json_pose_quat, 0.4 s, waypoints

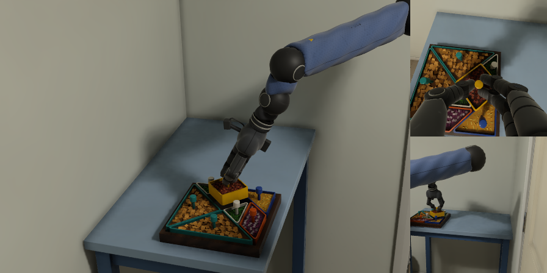R 818 -317 110, 46 5 -88, 11 -99 1, 6, tips 0 -18 176, 15 12 178, -15 9 177. Base. Camera 314 1020 931, 35 -83 -44, -93 -37 -4
{"arm": {"position": [0.818, -0.317, 0.110], "rotation": [0.011, -0.969, -0.056, -0.240], "gripper": 0.006, "thumb": [0.000, -0.018, 0.176], "index": [0.015, 0.012, 0.178], "middle": [-0.015, 0.009, 0.177]}, "base": [0.000, 0.000, 0.000]}

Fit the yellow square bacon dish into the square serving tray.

{"arm": {"position": [0.817, -0.316, 0.107], "rotation": [0.013, -0.969, -0.051, -0.242], "gripper": 0.000, "thumb": [0.000, -0.007, 0.173], "index": [0.015, 0.003, 0.175], "middle": [-0.015, 0.001, 0.174]}}
